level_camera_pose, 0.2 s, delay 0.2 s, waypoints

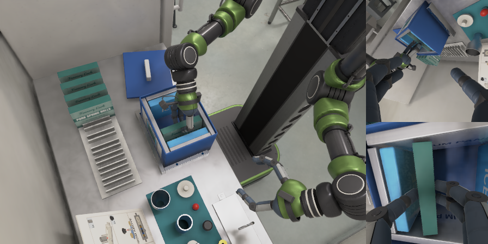R 70 845 415, -5 97 -24, -42 20 89, 20, tips 0 -19 145, 12 18 146, -12 18 146. L 237 700 202, -58 56 59, -47 36 -80, 74, tips 0 46 146, 12 -45 147, -12 -45 147. Base. Camera 1823, 8 89 45, 100 -9 0
R517711354495597476458520589020t500500500i500500500m500500500 L559675300442556559453536420074t500500500i500500500m500500500 B500500500

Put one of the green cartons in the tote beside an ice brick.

R517711354495597476458520589026t500498500i500503500m500503500 L559675301
